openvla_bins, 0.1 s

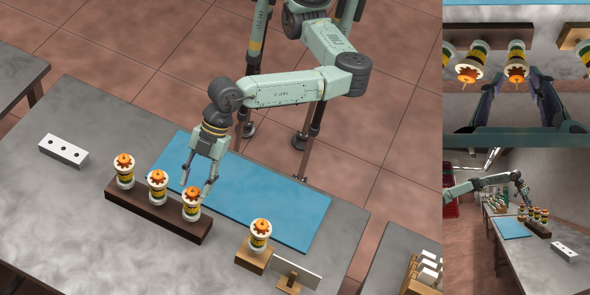R -64 91 1511, -30 87 39, 88 41 -23, 49. Base. Camera 1457, 8 -60 -80

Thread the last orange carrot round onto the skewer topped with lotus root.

133 119 133 124 127 128 135 128 128 128
